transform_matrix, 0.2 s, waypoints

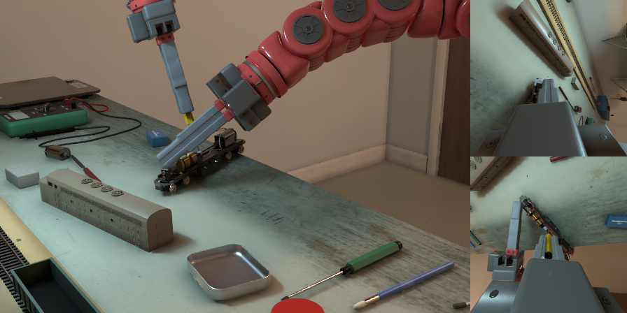R 590 -248 946, -13 26 -96, -37 -91 -19, 10. L 655 -185 899, 79 -23 -57, 43 -45 78, 0. Camera 991 447 1140, -54 -78 -32, -82 58 -3
right matrix: 0.920 -0.372 -0.127 0.590 -0.332 -0.908 0.255 -0.248 -0.210 -0.193 -0.959 0.946; gripper: 0.010
left matrix: 0.434 0.434 0.790 0.655 0.864 -0.449 -0.228 -0.185 0.256 0.781 -0.569 0.899; gripper: 0.000

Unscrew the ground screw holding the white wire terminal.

right matrix: 0.961 -0.243 -0.131 0.590 -0.204 -0.945 0.255 -0.248 -0.186 -0.218 -0.958 0.945; gripper: 0.001
left matrix: 0.437 0.440 0.785 0.655 0.863 -0.451 -0.228 -0.185 0.254 0.777 -0.577 0.897
